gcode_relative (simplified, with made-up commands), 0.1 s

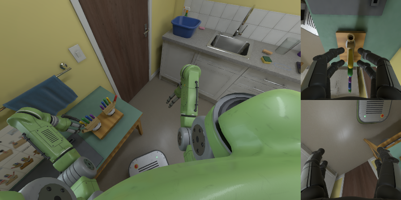R 381 -342 261, 0 0 -100, 0 100 0, 126, tips 18 -74 147, 18 74 147, -18 74 147, -18 -74 147. L 462 328 229, 16 -22 -96, 82 57 1, 32, tips 19 24 147, 18 -24 147, -18 -24 147, -18 25 147. Base. Camera 98 -25 853, 51 -20 -84, -36 -93 0

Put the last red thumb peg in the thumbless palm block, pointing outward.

T2 G91 G1 X-0.1 Y-0.2 Z4.2 A0.0 B0.0 C0.0 S32.0
